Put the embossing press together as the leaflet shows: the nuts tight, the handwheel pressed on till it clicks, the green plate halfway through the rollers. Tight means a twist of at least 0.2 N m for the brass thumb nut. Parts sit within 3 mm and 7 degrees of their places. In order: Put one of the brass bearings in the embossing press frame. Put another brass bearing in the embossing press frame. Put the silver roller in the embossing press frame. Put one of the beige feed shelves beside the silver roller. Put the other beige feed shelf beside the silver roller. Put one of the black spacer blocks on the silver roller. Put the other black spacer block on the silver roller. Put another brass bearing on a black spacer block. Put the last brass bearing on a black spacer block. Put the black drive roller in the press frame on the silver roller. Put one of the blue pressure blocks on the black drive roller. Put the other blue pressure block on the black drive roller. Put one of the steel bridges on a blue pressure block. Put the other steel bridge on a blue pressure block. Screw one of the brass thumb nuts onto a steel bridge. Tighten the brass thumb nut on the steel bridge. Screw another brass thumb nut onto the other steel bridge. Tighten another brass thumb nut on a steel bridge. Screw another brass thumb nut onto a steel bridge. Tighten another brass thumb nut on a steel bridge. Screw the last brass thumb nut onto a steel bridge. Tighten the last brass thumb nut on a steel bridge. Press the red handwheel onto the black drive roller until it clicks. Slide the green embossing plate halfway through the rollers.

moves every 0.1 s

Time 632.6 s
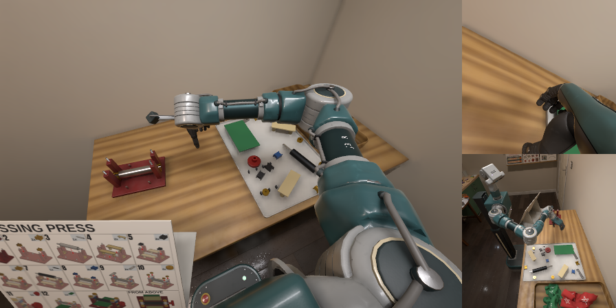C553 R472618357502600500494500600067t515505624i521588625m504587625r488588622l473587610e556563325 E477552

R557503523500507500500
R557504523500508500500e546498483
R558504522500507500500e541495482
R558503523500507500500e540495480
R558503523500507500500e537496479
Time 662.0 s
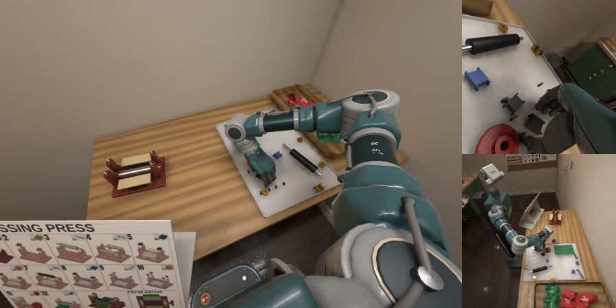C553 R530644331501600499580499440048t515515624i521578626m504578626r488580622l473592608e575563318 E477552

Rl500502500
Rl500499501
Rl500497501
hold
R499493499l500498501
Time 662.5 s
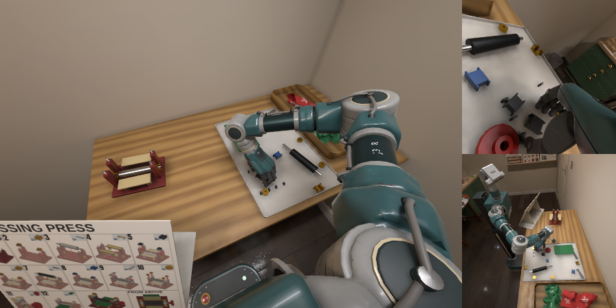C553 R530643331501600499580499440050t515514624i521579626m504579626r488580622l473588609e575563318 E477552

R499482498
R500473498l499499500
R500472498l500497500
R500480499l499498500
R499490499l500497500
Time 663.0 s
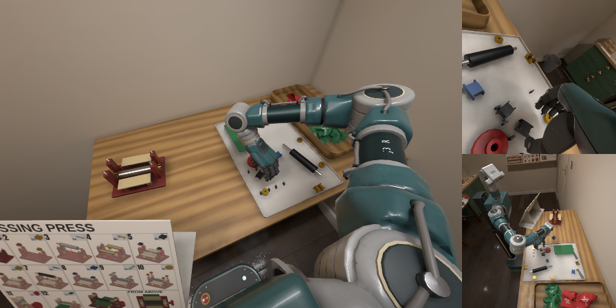C553 R529632331501600500580499440050t515514624i521579626m504579626r488580622l472586609e577559317 E477552

hold
Rl500497500
Rl500498500
R499500499500501500500
R498500499500502500500
R497500499
hold
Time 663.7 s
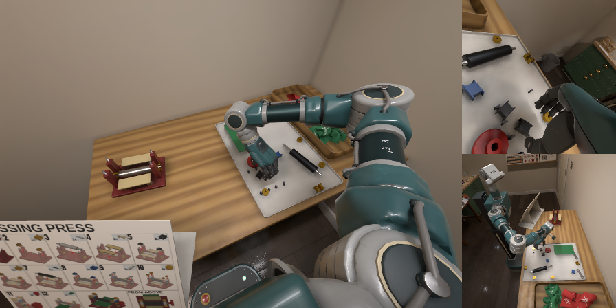C553 R529632331501600499579499439050t515514624i521579626m504579626r488580622l472582610e577559317 E477552

R499499498
hold
hold
hold
R499509499t500502501i500497500m500497500r500497500l500499500e498502501
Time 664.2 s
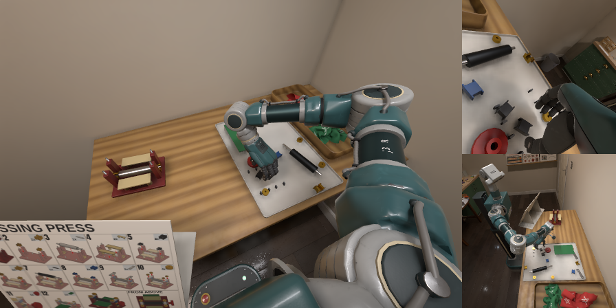C553 R529632330501600499579499439050t515514624i521579626m504579626r488580622l472582610e577559317 E477552

R499519499t500505501i500495500m500494500r500495500l500496500e496504502
R499523499t500505500i500495500r500495500
R499520499t500505500i500494500m500494500r500494500l500496500
R500515499t500505500i500494500m500494500r500494500l500496500
R500510498t500504500i500494500m500494500r500494500
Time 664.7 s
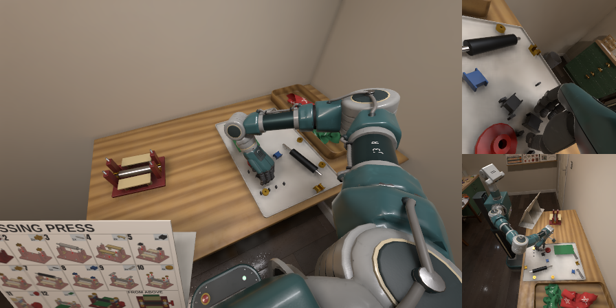C553 R529643330501600499579499439033t515521625i521570626m504569626r488571622l473576610e574562318 E477552

R500505499t500505500i500494500m500494500r500494500l500496500
Rt500506500i500494500m500494500r500494500l500496500
Rt500506500i500494500m500494500r500494500l500496500
Rt500506500i500493500m500494500r500494499l500496500
Rt500501500i500493500m500494500r500494499l500495500
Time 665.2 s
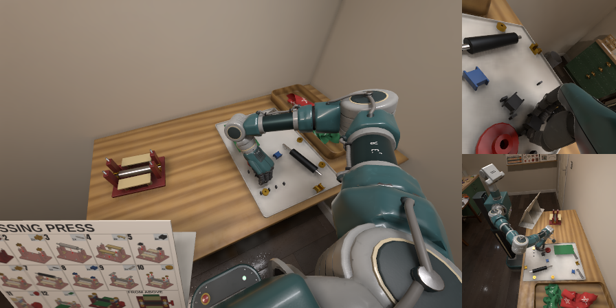C553 R529643331501600499579499439020t515527625i521562626m504561626r488562622l472570610e574563318 E477552

Rt500505498i500497499m500499499r500493500l500492500
Rt501513496i500496497m500499498l500489500
Rt502520494i500494497m500498498
Ri500492497m500496498r500503500l500504500
Rt501515496i500490497m501494498r501503500l499506501
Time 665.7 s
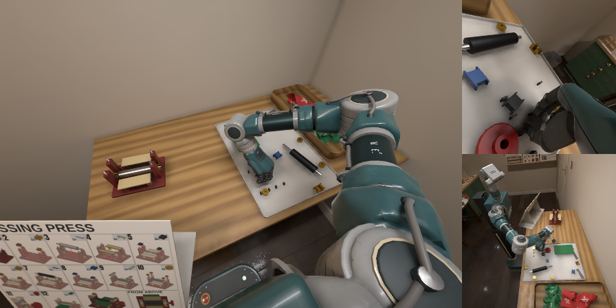C553 R529643331501600499579499439018t515530624i521563626m504562626r488558622l472563610e574563318 E477552

Rr501503500l500506501
Ri499490497r501503500l500506500
Rr500503500l500507500
Rr500504500l500507500
Rr500504500l501506500
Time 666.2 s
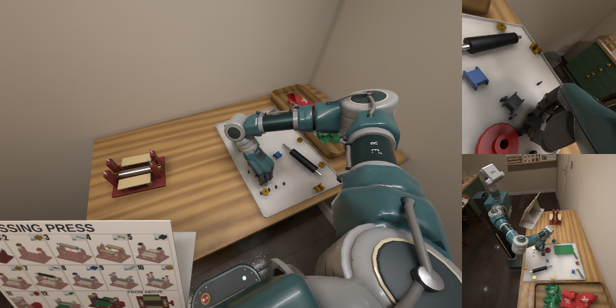C553 R529643330501600499579499439018t515529624i521563625m505562626r489563622l472573610e574563318 E477552

Rr500504500l501505500
hold
hold
R496482499500502500500
R490466498500505500500
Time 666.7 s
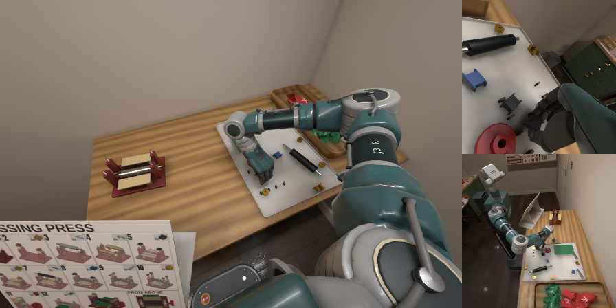C553 R528639330501600499578499437018t515529624i521563625m505562626r489566622l473577610e574562318 E477552

R470464498501512500500
R449475497500519500500e467495515
R435482498500524500500e455498518
R433484497500526500500e458500514
R435485496500529500500e459503511
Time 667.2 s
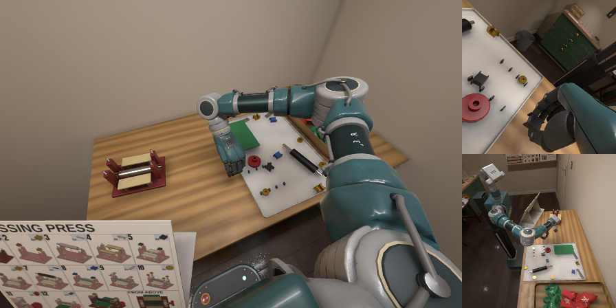C553 R500627330501600500550499413018t515529624i521562625m505562626r489566622l473577610e559559324 E477552

R435486496500531501500e462503508
R434486497500533501500e464500506
R434486497501534500500
R434485497501535500500
R434485496500535501500
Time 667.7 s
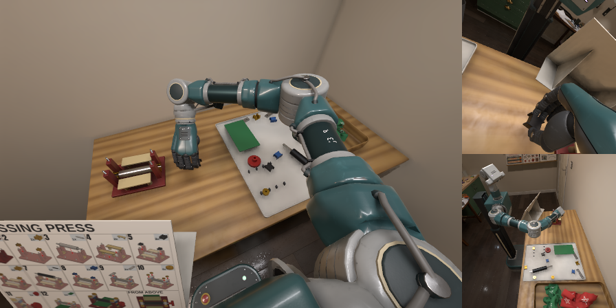C553 R466620329502600500492500400018t515529624i521562625m505562626r489566622l473577610e540559328 E477552

R434486497500536501500e470498500
R434486497501536501500e471494499
R434486497501535501500e470493498
R434486497501534501500e467491497
R434486497501534501500e466489495
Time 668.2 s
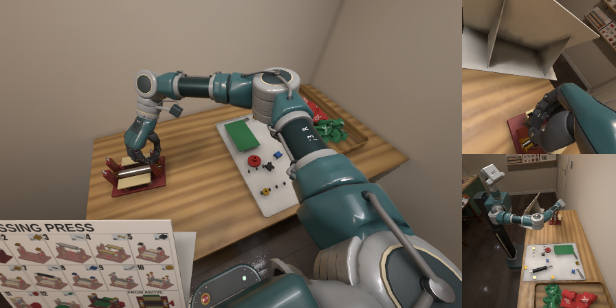C553 R432612329502600500435501424018t515529624i521562625m505562626r489566622l473577610e524555327 E477552

R434486497501533501500e463490493
R434486497501530501500
R434490497501528501500e454488484
R437501498502526501500
R444514498502523501500
